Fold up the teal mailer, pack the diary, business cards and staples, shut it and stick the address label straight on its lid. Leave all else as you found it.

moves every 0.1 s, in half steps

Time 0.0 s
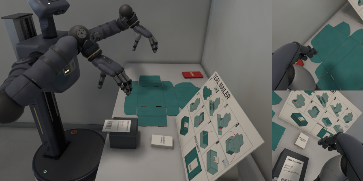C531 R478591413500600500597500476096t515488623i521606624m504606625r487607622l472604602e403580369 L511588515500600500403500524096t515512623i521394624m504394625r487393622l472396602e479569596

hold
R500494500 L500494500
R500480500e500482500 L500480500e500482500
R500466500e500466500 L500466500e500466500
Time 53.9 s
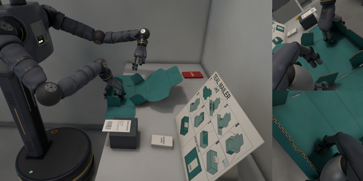C531 R466649488478597494593523529067t516503624i523585625m506586625r490540565l479540559e415596413 L498624534482598490509512599034t515478624i524429625m506429625r490460566l478461560e438589582

L495550480509490500500t501488498i499505499m500505499r500500498l501500498
L496548487504494500500t500497500i500503500m500503500r500500499l501500500
L496544493r500500501
L496542495t500495499i500504499m500504499r500499500l500500499
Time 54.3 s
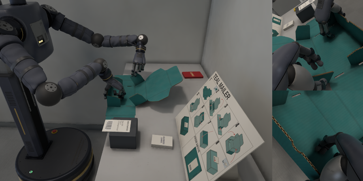C531 R466649488478597494593523529067t516503624i523585625m506586625r490540565l479540559e415596413 L496634532483598493505508600026t515474624i524433625m506432625r490460566l479461560e435594581

L496544497t500501500i500501500m500501500r500500501l499500500
L498536496t500493498i499503499m500503499r500500499l500500499
L501520497t500503501i500498501m500499501r500501500l500500501
hold
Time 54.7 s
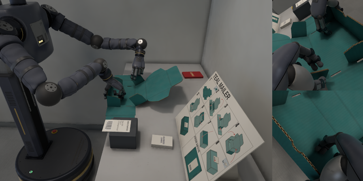C531 R466649488478597494593523529067t516503624i523585625m506586625r490540565l479540559e415596413 L495639532483598493505508600022t515471623i523434625m506434625r490460565l478461559e434596581

Lr500500501
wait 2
Lt500498500i500503500m500502500
Lt500495500i500505500m500505500
Li500506500m500505500
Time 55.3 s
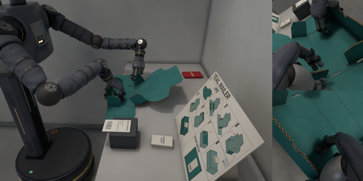C531 R466649488478597494593523529067t516503624i523585625m506586625r490540565l479540559e415596413 L495639532483598493505508600022t515472624i524435626m506435625r490460566l478461560e434596581

Lt500496500i500506500m500505500
Lt500496500i500506500m500505500
Li500506500m500505500
Lt500496500i500506500m500505500
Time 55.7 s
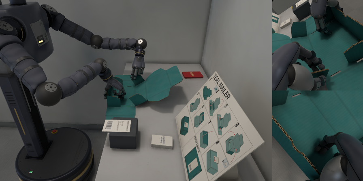C531 R466649488478597494593523529067t516503624i523585625m506586625r490540565l479540559e415596413 L495639532483598493505508600010t515467624i524442626m506441625r490460566l478461560e434596581

Lt500496500i500506500m500505500
Lt499496500i500506500m500505500
Lt499501500m500505500
Lt500493498i499504498m500503498r500500499l501500499
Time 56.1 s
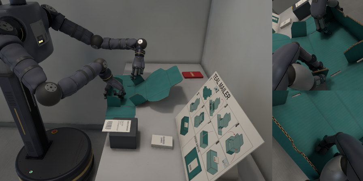C531 R466649488478597494593523529067t516503624i523585625m506586625r490540565l479540559e415596413 L495639532483598493505508600002t515464625i524448626m506447626r490460566l478461560e434596581

Lt502479492i497509495m499507495r500499498l501500497
Lt504466483i496515492m499513491r500500497
Lt504470485i496514493m499511493r500500497l501500497
Lt504475488i499514493m500510494r500500497l501500497
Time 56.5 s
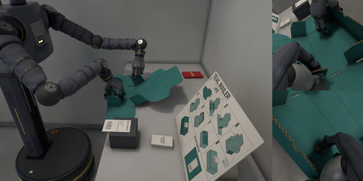C531 R466649488478597494593523529067t516503624i523585625m506586625r490540565l479540559e415596413 L495640532483598493505508600000t514461623i517449625m504449624r490460563l479461557e434596581

Lt505472486i502516492m501512493r500500497
Lt504473486i498516492m501512493r500500497l500500498
L499504498502500490500t502475488i496512494m500510494r500500497l500500498
L487508495504502471500t501477490i496512495m498509495l500500498
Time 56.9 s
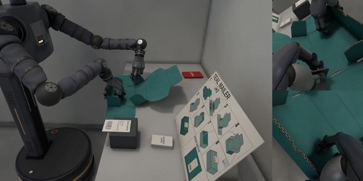C531 R466649488478597494593523529067t516503624i523585625m506586625r490540565l479540559e415596413 L495640532486599493505508600000t517461623i526450625m507449624r490460559l479461554e433597582

L476512492505502455500t501473487i494512494m498510494r500499498l500499498
L474518493504502449500t502470485i495515493m498512494
L477526494502502450500t503467482i496518491m498513492
L481532494500502451500i498519490r499499499l500499499
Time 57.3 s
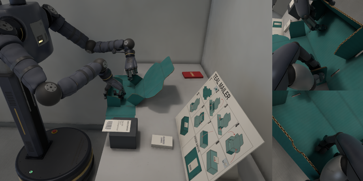C531 R466649488478597493593523529067t516503624i523585625m506586625r490540565l479540559e415596413 L491641530517598496508503600000t515460623i518448625m506449624r491459557l479460552e419609593

L484536494500500449500t503469483i500521489
L488540495497502448500i498521489r499499499l500499499
L494540492496504451500t500470484i495520490r500498499
L499538489496508455500
